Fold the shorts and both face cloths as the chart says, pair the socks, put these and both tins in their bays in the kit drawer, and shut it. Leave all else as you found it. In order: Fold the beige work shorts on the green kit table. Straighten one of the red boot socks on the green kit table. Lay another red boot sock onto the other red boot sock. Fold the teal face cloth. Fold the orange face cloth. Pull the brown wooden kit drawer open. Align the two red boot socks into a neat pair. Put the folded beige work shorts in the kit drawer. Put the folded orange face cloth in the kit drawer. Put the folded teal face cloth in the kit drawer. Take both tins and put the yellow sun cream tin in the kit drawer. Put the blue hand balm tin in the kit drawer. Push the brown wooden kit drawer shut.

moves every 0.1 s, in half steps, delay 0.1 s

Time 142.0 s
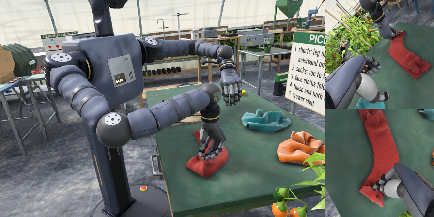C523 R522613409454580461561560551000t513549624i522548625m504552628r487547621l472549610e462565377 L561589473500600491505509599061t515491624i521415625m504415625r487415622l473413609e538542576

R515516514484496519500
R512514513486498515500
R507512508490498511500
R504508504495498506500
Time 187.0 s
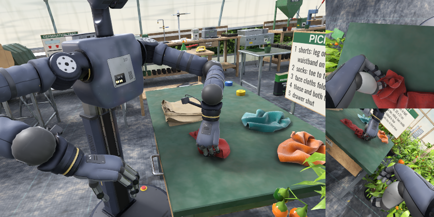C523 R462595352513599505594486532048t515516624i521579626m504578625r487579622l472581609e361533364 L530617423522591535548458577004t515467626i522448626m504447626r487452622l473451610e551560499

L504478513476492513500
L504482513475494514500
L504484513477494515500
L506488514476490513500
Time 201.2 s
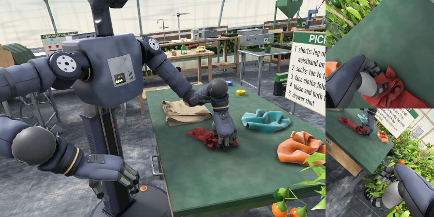C523 R462595352513599505594486532048t515516624i521579626m504578625r487579622l472581609e361532364 L543620437493594534481466592017t515471625i521441626m504437625r487440622l473440609e527598514

L500500509t500493499i500507499m500505500r500506500l500505500
L500500509t500492499i500508499m500505500r500506500l500505500
Lt500496499i500508498m500506499r500506499l500505500
Li500504499m500506500r500507499l500505500
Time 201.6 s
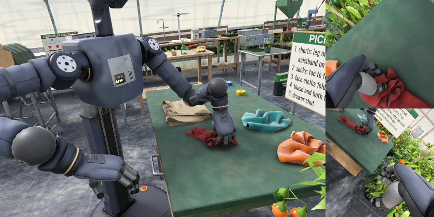C523 R462595352513599505594486532048t515516624i521579626m504578625r487579622l472581609e361532364 L543619439493594534481466592011t515470625i521445627m504443626r487447622l473446609e527598515

Lt500496499m500506500l500505500
Lm500506500l500503500
Lm500507499
Lt500490498i499505498m501502498
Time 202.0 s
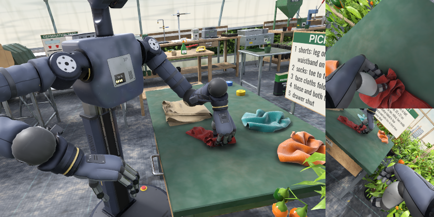C523 R462595352513599505594486532048t515516624i521579626m504578625r487579622l472581609e361532364 L543620439493594534481466592010t515472626i522446626m503448627r487452622l472451609e527598515

Lt500485497i499508498m501503498
Lt501481495i499510497m501504498
Lt501481495m500505498
Li499510496
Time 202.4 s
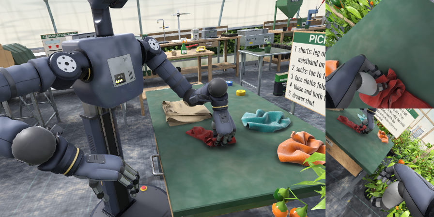C523 R462595352513599505594486532048t515516624i521579626m504578625r487579622l472581609e361532364 L543620439493594534481466592008t515471626i521447626m504448626r487452622l473451609e527598515

Lt501481495
Lm501506498
L498496504496498500500
L498492508490496497500i499511496
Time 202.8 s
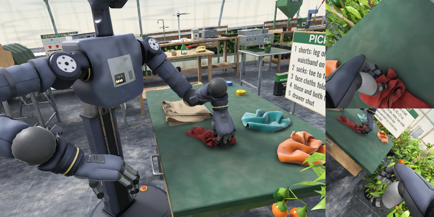C523 R462595352513599505594486532048t515516624i521579626m504578625r487579622l472581609e361532364 L543619439493594533481466592008t515470626i521447626m504448627r487452622l473451609e527598515

L498488513485494495500
L498484517480494495500
L497482519476492495500
L495482520474492494500m500506497
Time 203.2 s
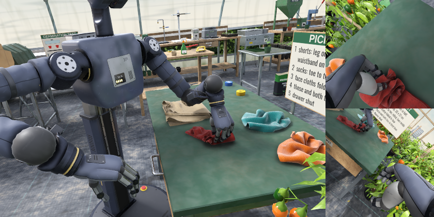C523 R462595352513599505594486532048t515516624i521579626m504578625r487579622l472581609e361532364 L542617441495598521476479595007t515470626i521447626m504448627r487452622l473451609e525600522

L494484521474492494500t501481495e468518551
L493486523475490492500
L490486524475490492500
L489486526476490490500
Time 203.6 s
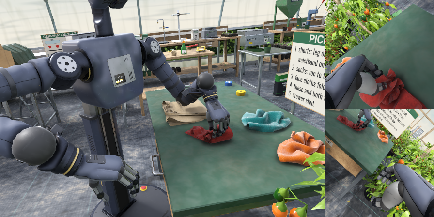C523 R462595352513599505594486532048t515516624i521579626m504578625r487579622l472581609e361532364 L541613445500600501468499595007t515470626i521447626m504448627r487452622l473451609e518604533

L487488525476490490500
L486492524476490490500
L486494524476488490500
L485496526476488490500
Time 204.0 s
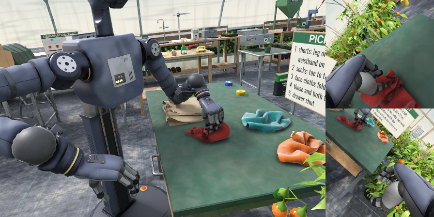C523 R462595352513599505594486532048t515516624i521579626m504578625r487579622l472581609e361532364 L539611450509598483462519590007t515469626i521447626m504448627r487452622l473451609e508606546

L485498526476490490500
L485502526477492488500
L485504526477492488500
L484506523475492487500
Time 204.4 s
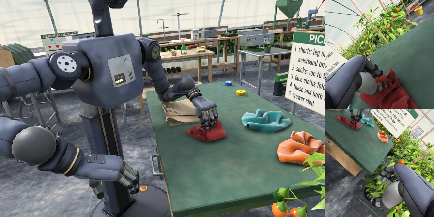C523 R462595352513599505594486532048t515516624i521579626m504578625r487579622l472581609e361532364 L535610455518592466458538582007t515469626i521447626m504448627r487452622l473451609e493606559

L484506523476492486500
L483508525478492487500
L484510523478492487500
L486512520479492487500
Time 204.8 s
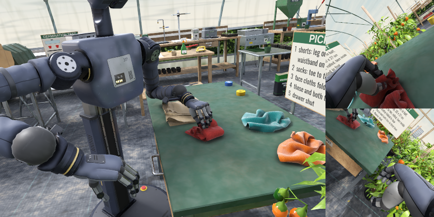C523 R462595352513599505594486532048t515516624i521579626m504578625r487579622l472581609e361532364 L532611460529583452458556571007t515469626i521447626m504448627r487452622l473451609e474602569

L487510516482494491500
L492508512487498494500
L497504505
L499500502498498499500
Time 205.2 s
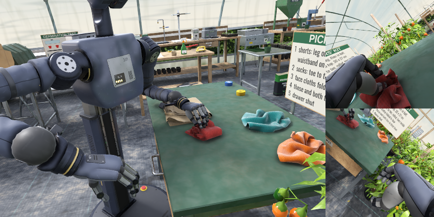C523 R462595352513599505594486532048t515516624i521579626m504578625r487579622l472581609e361532364 L530613463536575444460567563007t515469626i521447626m504448627r487452622l473451609e463597573

hold
hold
hold
hold
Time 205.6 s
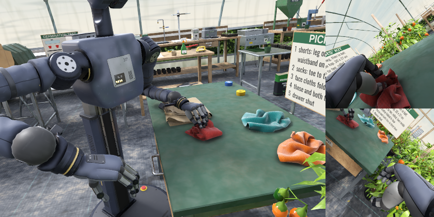C523 R462595352513599505594486532048t515516624i521579626m504578625r487579622l472581609e361532364 L530613463537574444459567562007t515469626i521447627m504448627r487452622l473451609e462597573

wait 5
L495500506
L487502512
L485502513500498500500
L487500512
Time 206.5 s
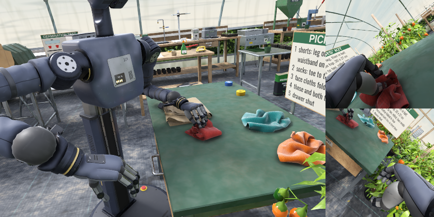C523 R462595352513599505594486532048t515516624i521579626m504578625r487579622l472581609e361532364 L529613464536575444459567562007t515469626i521447627m504448627r487452622l473451609e460596574

L494500508500498500500
L498500504
hold
hold
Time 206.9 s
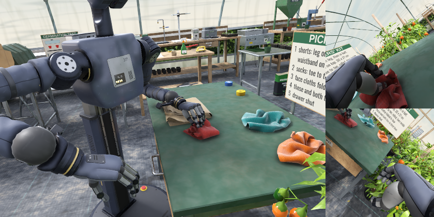C523 R462595352513599505594486532048t515516624i521579626m504578625r487579622l472581609e361532364 L527613466537575445458567562007t515469626i521447627m504448627r487452622l473451609e457594575

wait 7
L500498500i499511496
L501496498504500502500t500489496i500503498m500499498r500494501l498493501
L501496498t500503498i500488500m500484500r500486501l498483502
L501494498504500502500t500513499i499479499m500482499r499478500l499477501
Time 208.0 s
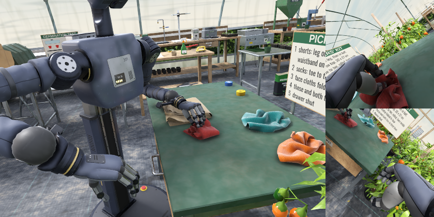C523 R462595352513599505594486532048t515516624i521579626m504578625r487579622l472581609e361532364 L527612465537576446458565563009t515469625i522445627m504445627r487448623l471447610e457595574

L500494500503500504500t500515500i499481499m500480499r500478499l501479499
L501494498503500504500t500512500i499487499m500488499r501486499l502487498
L501496498504500502500t500504500i500495499m500494499r501493499l501493498
L501496498504500502500i500499500
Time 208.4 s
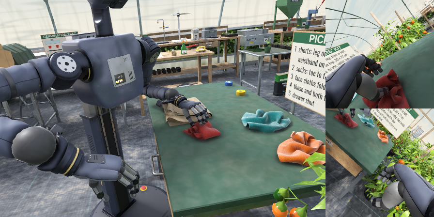C523 R462595352513599505594486532048t515516624i521579626m504578625r487579622l472581609e361532364 L527612465535578448456563564044t515483624i521424625m504424626r487425622l472423610e458595574

hold
L500498500502500501500l500499500
hold
hold
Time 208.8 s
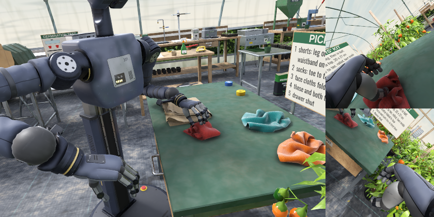C523 R462595352513599505594486532048t515516624i521579626m504578625r487579622l472581609e361532364 L527611465534579449456562565045t515483625i521424626m504423625r487423621l472421609e459596573

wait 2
L498500504500504500500
L498500508500512500500
L497498514500518500500
L497496519500524500500
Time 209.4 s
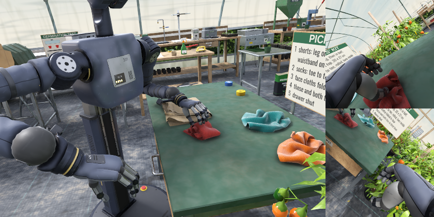C523 R462595352513599505594486532048t515516624i521579626m504578625r487579622l472581609e361532364 L527611466532579448459561567045t515483625i521424626m504423625r487423621l472421609e463594577

L501492521500528500500
L503490521502528501500
L505486521507528504500
L509484522512528504500
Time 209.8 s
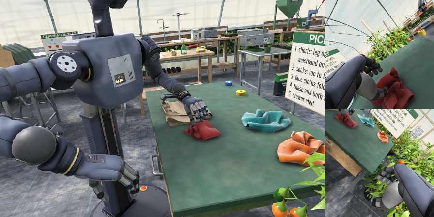C523 R462595352513599505594486532048t515516624i521579626m504578625r487579622l472581609e361532364 L526609470522579443473561574045t515483625i521424626m504423625r487423621l472421609e484579590

L513482520514526503500
L514480516514524503500
L515480510515518501500
L514484503515512501500e560428483
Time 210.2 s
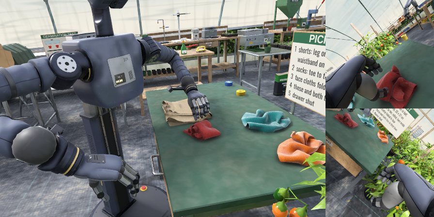C523 R462595352513599505594486532048t515516624i521579626m504578625r487579622l472581609e361532364 L529606475508585448487553584045t515483625i521424626m504423625r487423621l472421609e511552594

L515486501515508501500e536458487
L519484503518508500500
L528478503521512502500
L533474501525514504500
